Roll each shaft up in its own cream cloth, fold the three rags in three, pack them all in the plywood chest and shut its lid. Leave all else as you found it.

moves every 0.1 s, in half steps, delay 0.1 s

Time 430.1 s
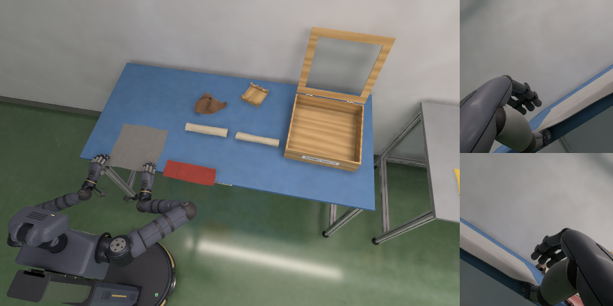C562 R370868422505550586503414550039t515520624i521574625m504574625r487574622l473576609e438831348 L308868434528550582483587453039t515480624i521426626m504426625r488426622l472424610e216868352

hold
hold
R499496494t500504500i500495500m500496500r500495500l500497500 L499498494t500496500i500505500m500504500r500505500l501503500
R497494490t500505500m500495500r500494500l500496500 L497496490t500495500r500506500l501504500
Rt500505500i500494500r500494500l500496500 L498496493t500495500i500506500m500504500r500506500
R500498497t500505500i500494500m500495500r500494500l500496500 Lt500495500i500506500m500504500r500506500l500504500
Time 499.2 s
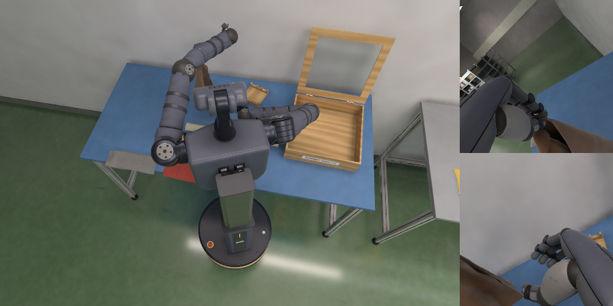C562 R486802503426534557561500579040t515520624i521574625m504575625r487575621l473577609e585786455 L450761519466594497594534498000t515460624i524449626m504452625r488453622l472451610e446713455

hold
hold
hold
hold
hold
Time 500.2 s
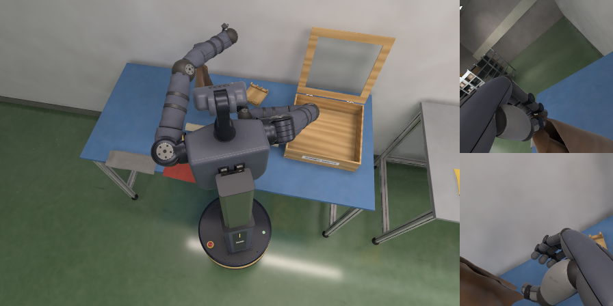C562 R486802503426534557561500579040t515520624i521574625m504575625r487575621l473577609e585786455 L450761519466594497594534498000t515460624i524449626m504452625r488453622l472451610e446713455

hold
hold
hold
hold
hold
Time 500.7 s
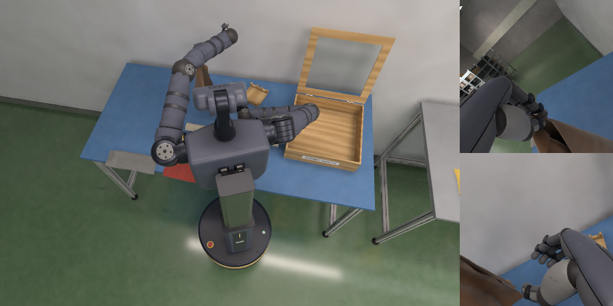C562 R486802503426534557561500579040t515520624i521574625m504575625r487575621l473577609e585786455 L450761519466594497594534498000t515460624i524449626m504452625r488453622l472451610e446713455

hold
hold
hold
hold
hold
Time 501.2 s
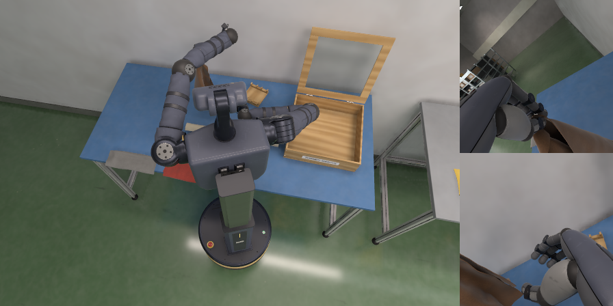C562 R486802503426534557561500579040t515520624i521574625m504575625r487575621l473577609e585786455 L450761519466594497594534498000t515460624i524449626m504452625r488453622l472451610e446713455

hold
hold
hold
hold
hold
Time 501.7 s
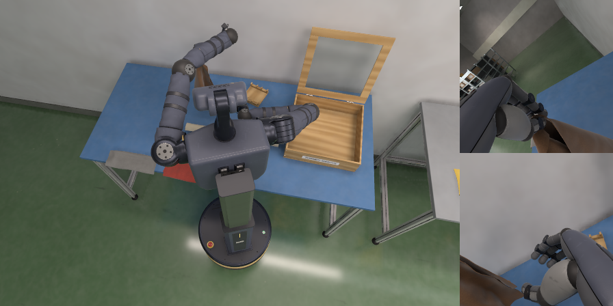C562 R486802503426534557561500579040t515520624i521574625m504575625r487575621l473577609e585786455 L450761519466594497594534498000t515460624i524449626m504452625r488453622l472451610e446713455

hold
hold
hold
hold
hold
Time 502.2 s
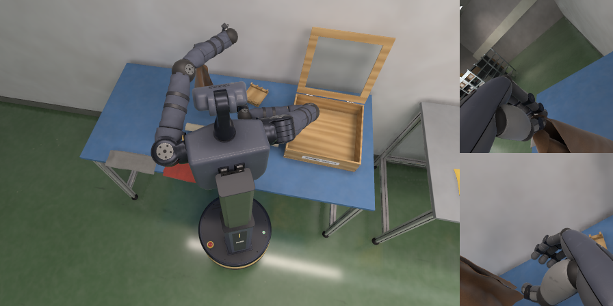C562 R486802503426534557561500579040t515520624i521574625m504575625r487575621l473577609e585786455 L450761519466594497594534498000t515460624i524449626m504452625r488453622l472451610e446713455

hold
hold
hold
hold
hold
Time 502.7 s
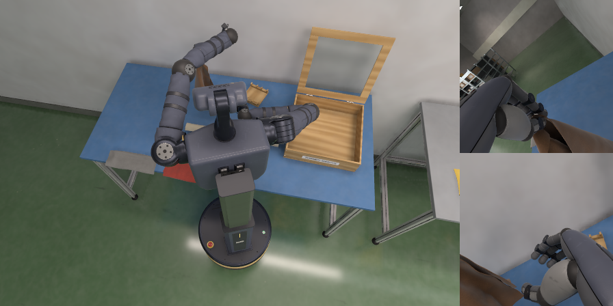C562 R486802503426534557561500579040t515520624i521574625m504575625r487575621l473577609e585786455 L450761519466594497594534498000t515460624i524449626m504452625r488453622l472451610e446713455

hold
hold
hold
hold
hold
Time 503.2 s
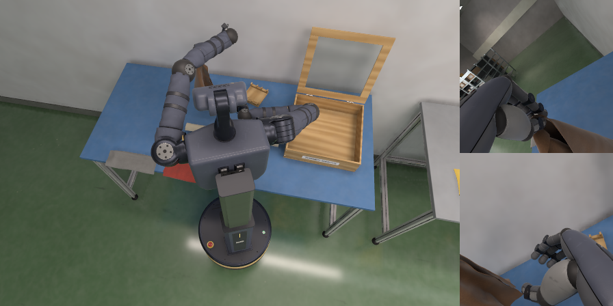C562 R486802503426534557561500579040t515520624i521574625m504575625r487575621l473577609e585786455 L450761519466594497594534498000t515460624i524449626m504452625r488453622l472451610e446713455

hold
hold
hold
hold
hold
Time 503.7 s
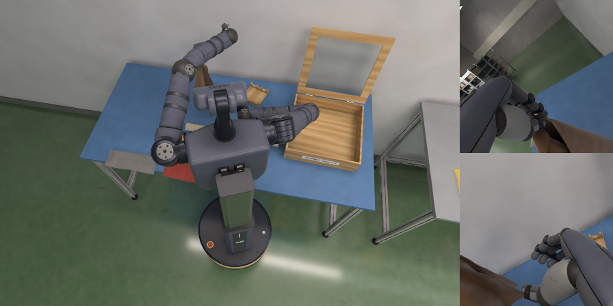C562 R486802503426534557561500579040t515520624i521574625m504575625r487575621l473577609e585786455 L450761519466594497594534498000t515460624i524449626m504452625r488453622l472451610e446713455

hold
hold
hold
hold
hold
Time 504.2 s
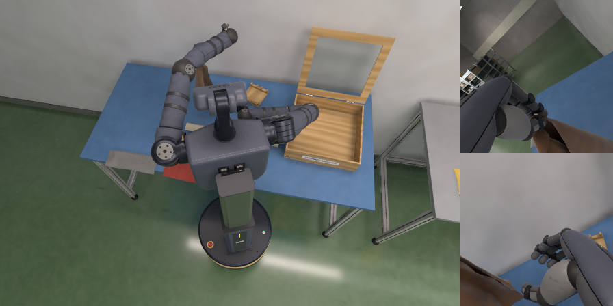C562 R486802503426534557561500579040t515520624i521574625m504575625r487575621l473577609e585786455 L450761519466594497594534498000t515460624i524449626m504452625r488453622l472451610e446713455

hold
hold
hold
hold
hold
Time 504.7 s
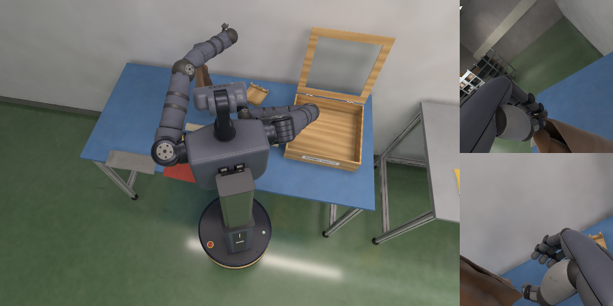C562 R486802503426534557561500579040t515520624i521574625m504575625r487575621l473577609e585786455 L450761519466594497594534498000t515460624i524449626m504452625r488453622l472451610e446713455

hold
hold
hold
hold
hold
R485504506500504500500t500505500i500496500m500495500r500495500l500495500e478522498
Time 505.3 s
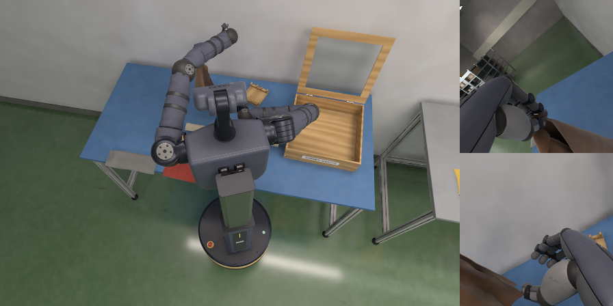C562 R486802503426534557561500579040t515520624i521574625m504575625r487575621l473577609e585786455 L450761519466594497594534498000t515460624i524449626m504452625r488453622l472451610e446713455

R470510512498508499500e457542497
R465512516498510499500m500495500r500495500l500495500e449548494
R465512516498510499500t500503500i500496500m500496500r500497500l500497500e449546491
R466512514498510499500t500503499i500499500m500499499e447544487
R469512514500508497500t500501500i500499500m500498500e447540487
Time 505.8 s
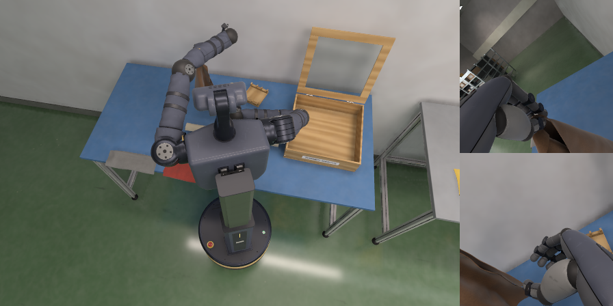C562 R477806507431536563567500574028t515525624i521568625m504568625r487568621l472571609e572798453 L449761520466594497594534498000t515460624i524449626m504452625r488453622l472451610e446713455

R469512514500508497500t500503500i500499500e448530495
R469512514498510499500t500509498i499496499m500497499e452518503
R480506510t500501500i499500500m500499500
Rt500505499i500497500m500498500
Rt499495502i500501501m500501501
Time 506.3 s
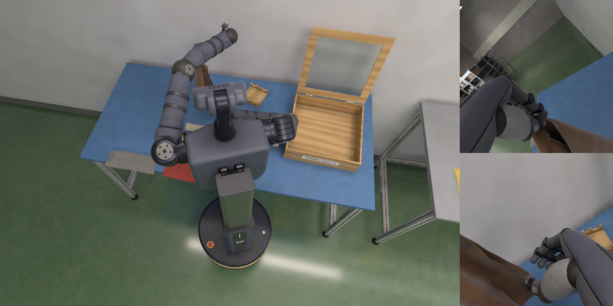C562 R471808510435537566572500570021t515530623i521567625m504566625r487568621l472570609e562802452 L449761520466594497594534498000t515460624i524449626m504452625r488453622l472451610e446713455

hold
hold
Rt500498500
hold
hold
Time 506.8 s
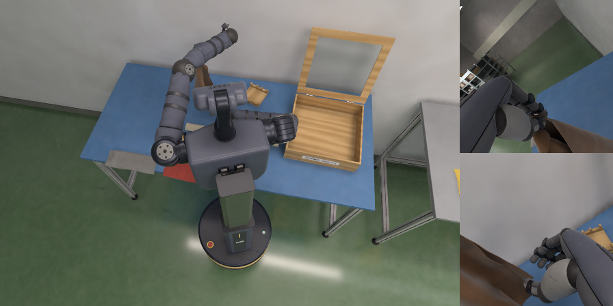C562 R472808510435537566572500570025t515526625i521567625m504567625r487568621l472570609e562802452 L450761519466594497594534498000t515460624i524449626m504452625r488453622l472451610e446713455

hold
hold
hold
hold
hold
